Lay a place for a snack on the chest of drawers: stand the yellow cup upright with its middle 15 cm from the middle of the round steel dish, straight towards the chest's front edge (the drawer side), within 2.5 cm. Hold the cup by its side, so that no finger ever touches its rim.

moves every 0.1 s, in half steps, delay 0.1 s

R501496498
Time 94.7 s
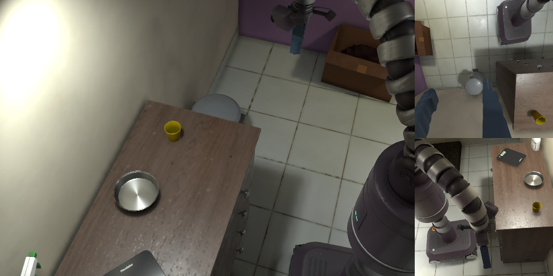C554 R569796554501600499477499403116e590686509

R493496498500500502500
R484500494503500505500
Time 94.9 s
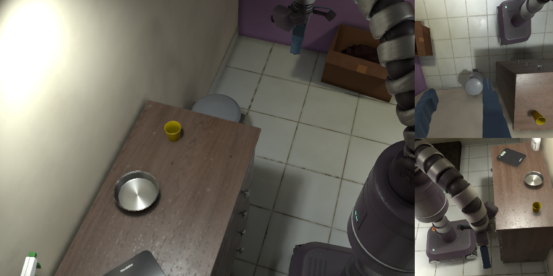C554 R569796554500600499477499403116e590686509

R466506486504502509500
R445510476506504515500
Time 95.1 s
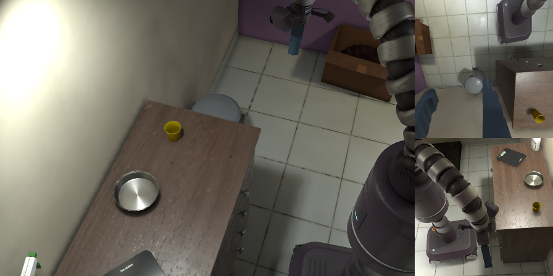C554 R567797554498600500477500403116e590686508

R426518466507506519500
R414522459510506524500
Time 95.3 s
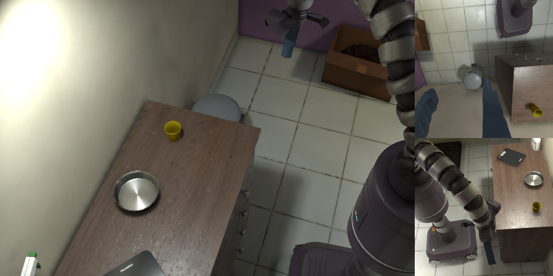C554 R560798551493600502475501403116e589685506

R406522453511506528500
R407520446511506528500
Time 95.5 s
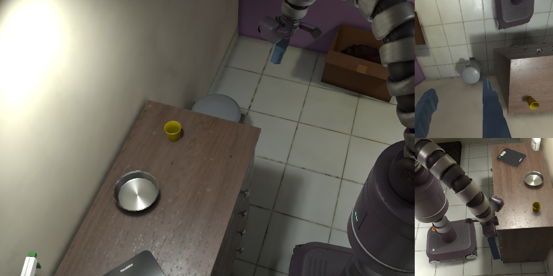C554 R547802545482598507473502404116e587686502

R408520444509506529500
R409522440509506529500
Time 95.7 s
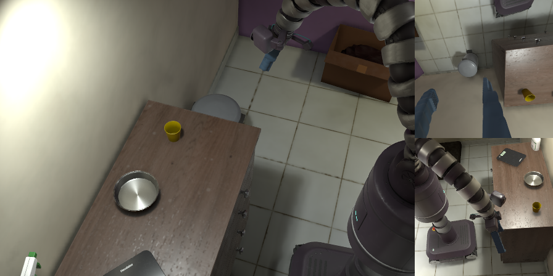C554 R537805540473596511470503405116e585686498

R415524436509506529500
R418524431511506530500
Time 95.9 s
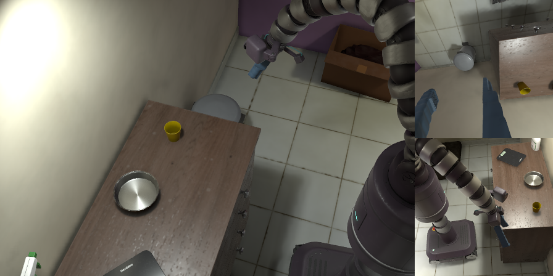C554 R530807535467593514468503405116e585687497

R420520433511506530500
R423522428509506529500
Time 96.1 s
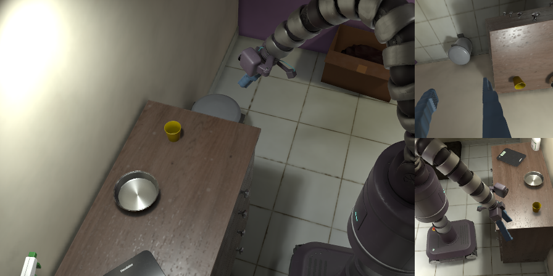C554 R519811527456587520465504407116e582692492

R426524425509504529500
R426524425511504530500
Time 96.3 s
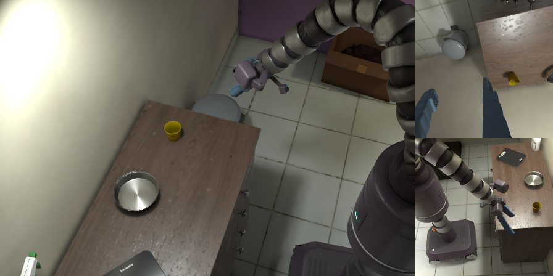C554 R511814519448582524463504407116e580697490

R429524420509506529500
R429526420509506529500
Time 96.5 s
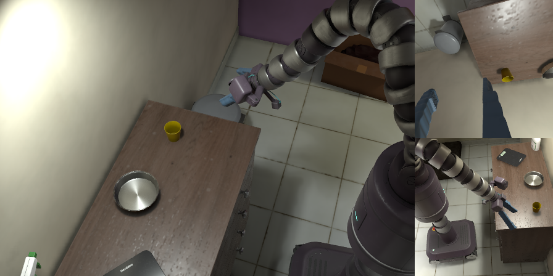C554 R503817511442576528460504408116e578704487

R431530418509506531500
R436530421511506530500
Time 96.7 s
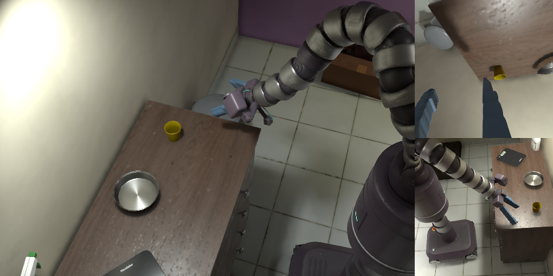C554 R495821503435569533458503409116e574714484

R436532423511506528500
R437536427511506528500e451610450
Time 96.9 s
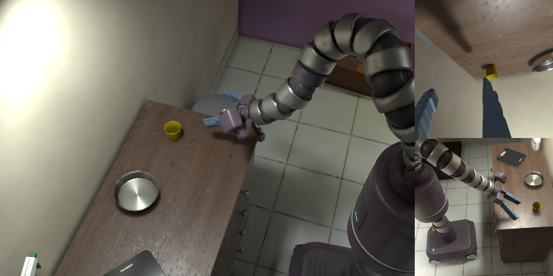C554 R488824495430561537455502411116e569724480

R440536438509504527500e448600445
R448536455508504523500
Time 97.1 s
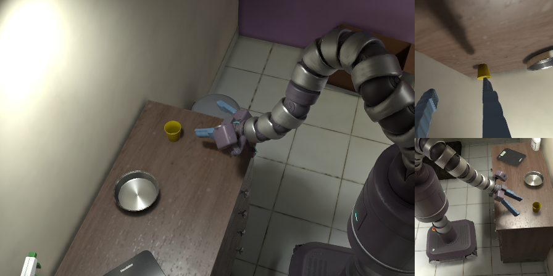C554 R482829489425553540453501412116e563734474

R456530472506502515500
R470522489e449530459
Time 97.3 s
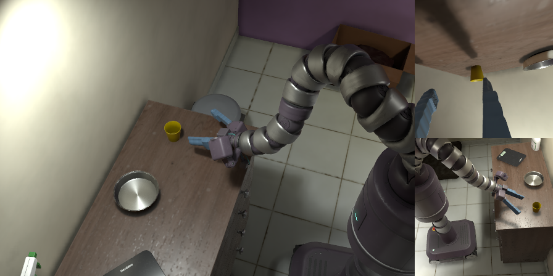C554 R477832486423549541453500412116e560738471

R483510498e457510473
R493506498
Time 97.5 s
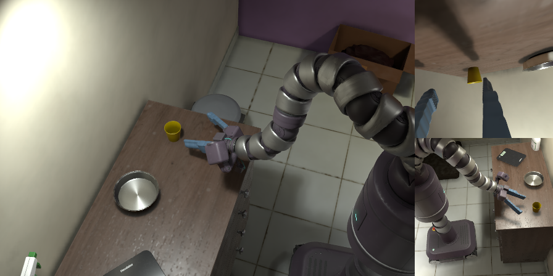C554 R474834486422547542453500412116e553742466

hold
hold
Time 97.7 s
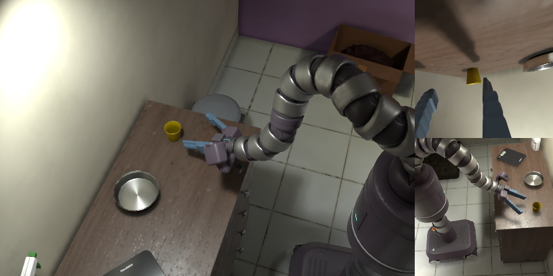C554 R474834486422547542453500412116e552742465

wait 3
R504496499
R504494499
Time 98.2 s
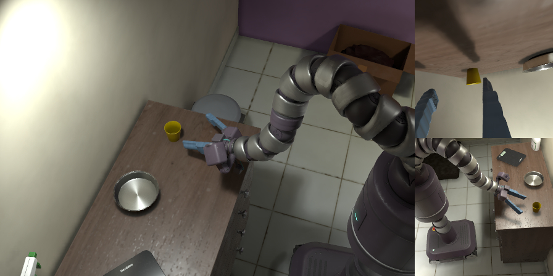C554 R474835486422547542453500412116e552742465

hold
hold
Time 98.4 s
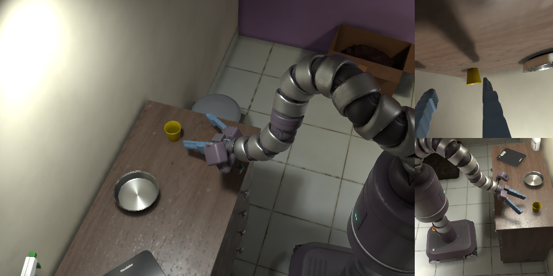C554 R474834486423547542452500412116e552741465

hold
R497502503
R487508507
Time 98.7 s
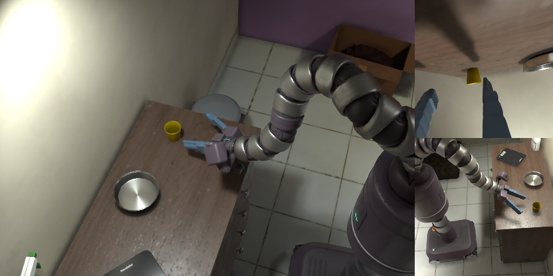C554 R474834486422547542452500412116e552742465

R475518516
R465526527
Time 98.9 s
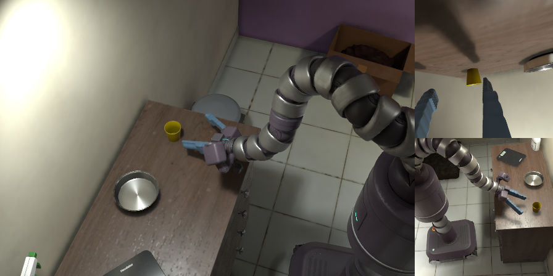C554 R472836487422548542453500412116e550744464

R455528534
R453528534
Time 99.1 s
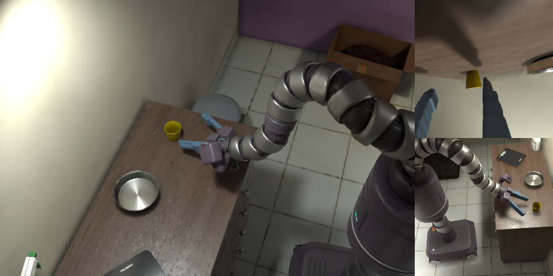C554 R468840491422547541453500412116e545747461

R458524531
R467514524
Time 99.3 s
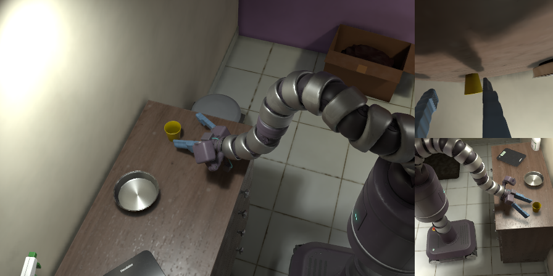C554 R462844495422547541453500412116e541750459

R475508516
R484500512
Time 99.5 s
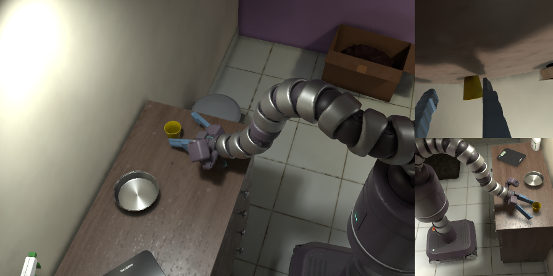C554 R459846497422547541453500412116e538752457

R492498508
hold
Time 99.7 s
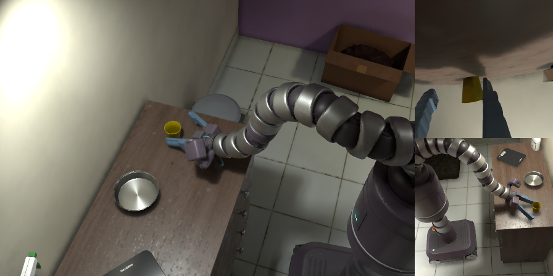C554 R458846498422547542453500412116e537753457

hold
hold
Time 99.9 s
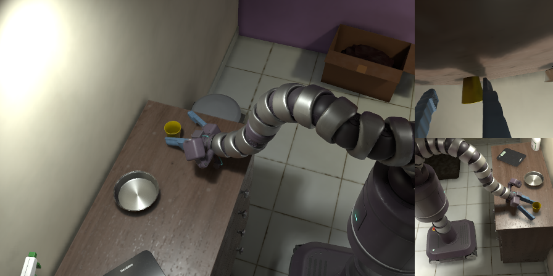C554 R457846498422547542453500412116e537753457

R501502504500500502460
R502506510500500502460
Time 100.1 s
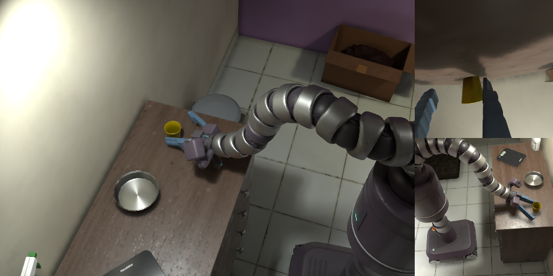C554 R457847499422547542453500412115e537754457

R504504507500500500460
R502498501500500500460
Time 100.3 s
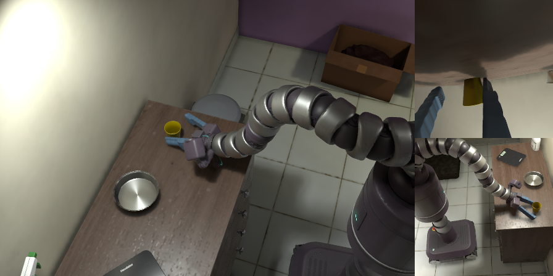C554 R457848500422547542453500412093e537754457

R502496500500500500466
R502496500
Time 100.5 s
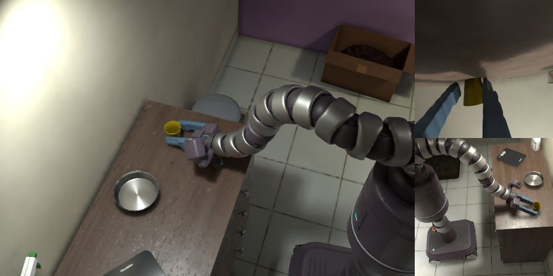C554 R457848500422547542453500412051e537755457

R502494500
R501490498
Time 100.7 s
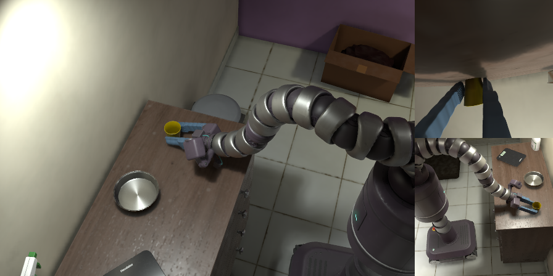C554 R457847500422547542453500412051e537754457

R501480498
R503470495
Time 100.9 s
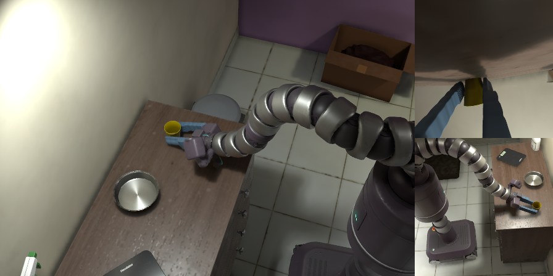C554 R457846500422547542453500412051e537753458

R504460491
R503456485
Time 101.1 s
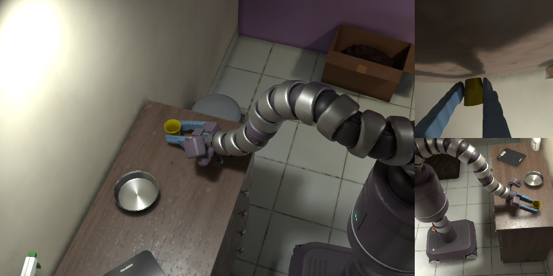C554 R458842499422547542453500412051e539749459

R502466483
R503482485
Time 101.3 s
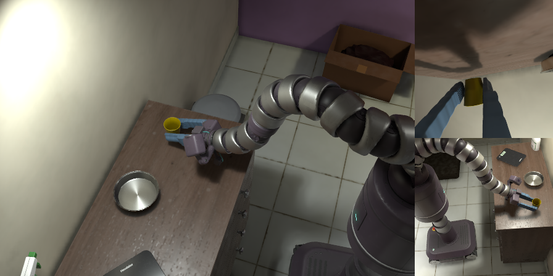C554 R458839497422547542452500412051e540746459

R500488492
hold
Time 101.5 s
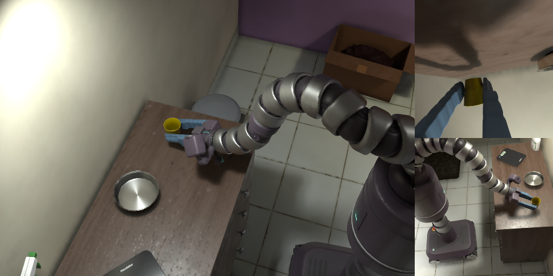C554 R458838496422547542453500412051e540745458

hold
R502496500
R501496498
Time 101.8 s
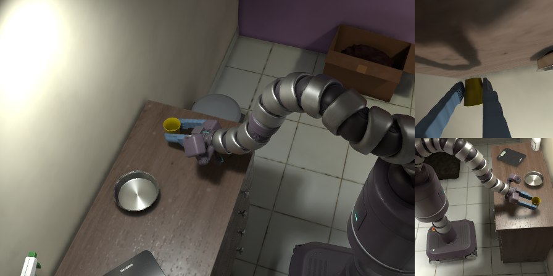C554 R458838496422547542453500412051e540745459

R502494489
R501492477500498500500
R501490454500496500500
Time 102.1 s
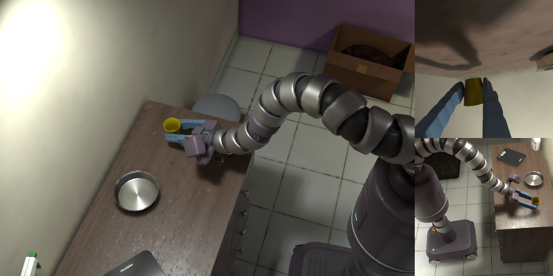C554 R458838495422547542453500412051e540744458

R500488434500494500500
R502490413500490500500
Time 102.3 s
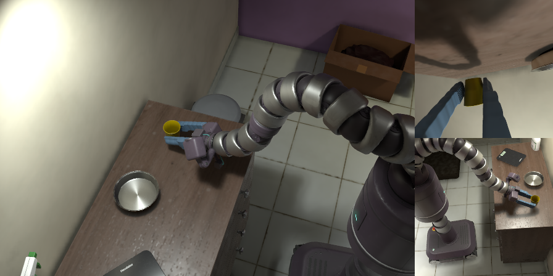C554 R458837491422547541454500411051e540744457

R505494400500488500500
R508494395500488502500
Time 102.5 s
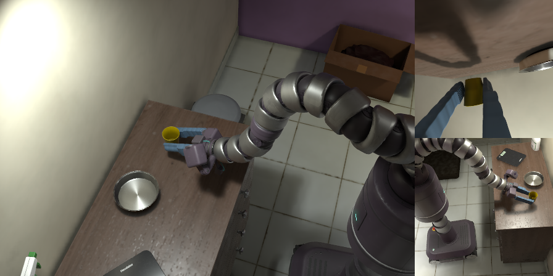C554 R458836479420547537458500409051e540742452

R510496397500490502500e500500457
R512500396500490500500e499502453
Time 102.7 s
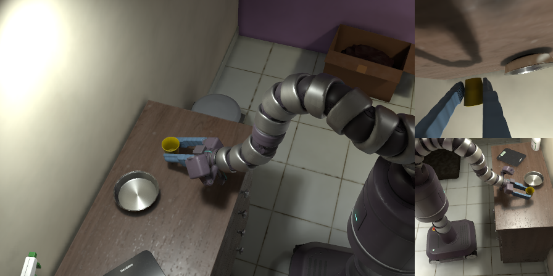C554 R459836468419547535461500408051e539742447

R512502398500488500500
R518508395500488500500
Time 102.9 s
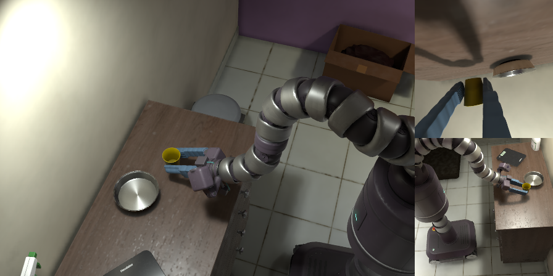C554 R460836460418547533463501407051e539742444

R519512399500488500500
R520516405500488502500
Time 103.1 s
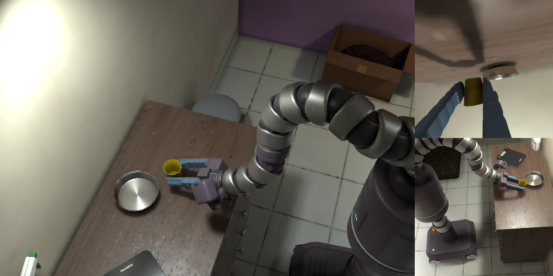C554 R461837448417547529467501405051e538743438

R520524413498490500500
R517530428e499532445
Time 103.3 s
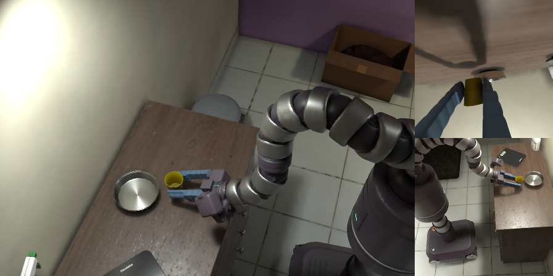C554 R464840436415547525472501404051e537746428

R514530449e500534449
R513528470500498500500
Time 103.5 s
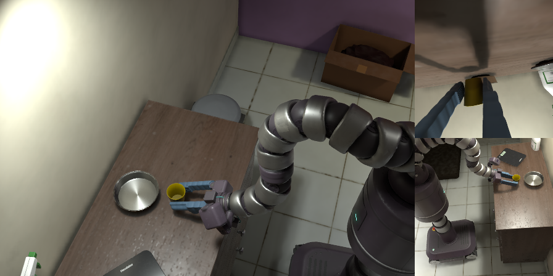C554 R465843429415547523474500404051e537749423

R508524484
R503516495
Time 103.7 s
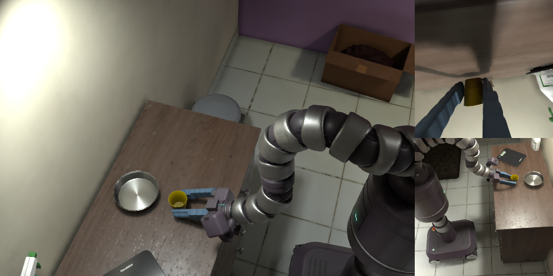C554 R466846426415547523474500403051e536752420

R501508498
R504504499
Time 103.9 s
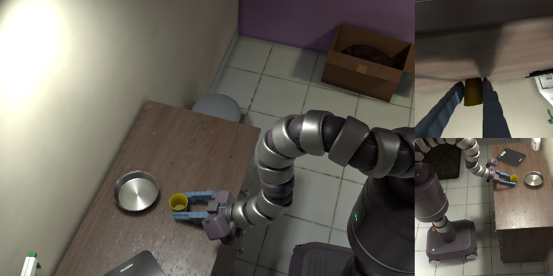C554 R466847426414547523474500403051e536753420

hold
hold
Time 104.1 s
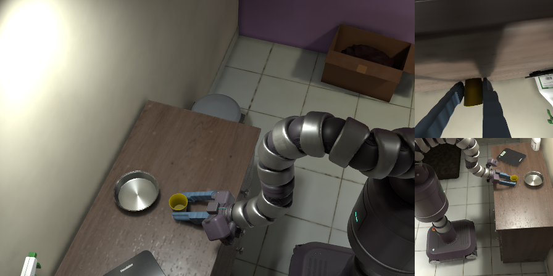C554 R466848426414546523474501403051e536753419

R504500499498500499539
R504498499
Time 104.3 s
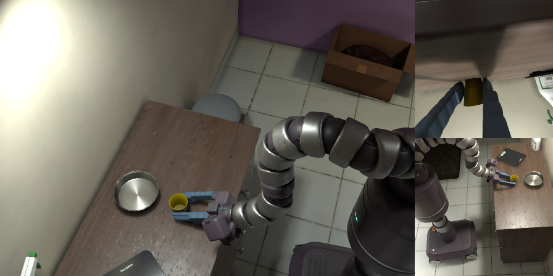C554 R466848426414546523474501403052e536753419

R505496495
R511494487500500500500
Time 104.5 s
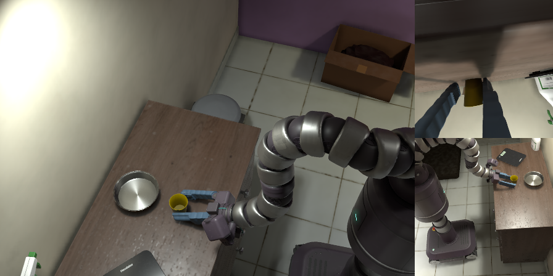C554 R466848425415547523474500403084e536753419

R524488482
R538482480500500498500
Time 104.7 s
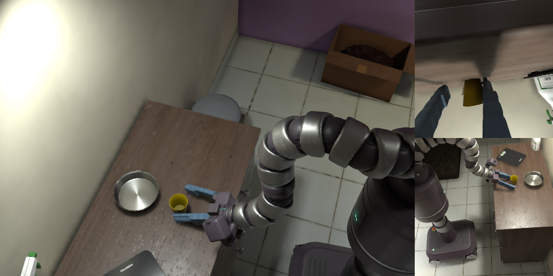C554 R468847423415547523474501403090e537752418

R549470482498500492500
R553458483496500483500
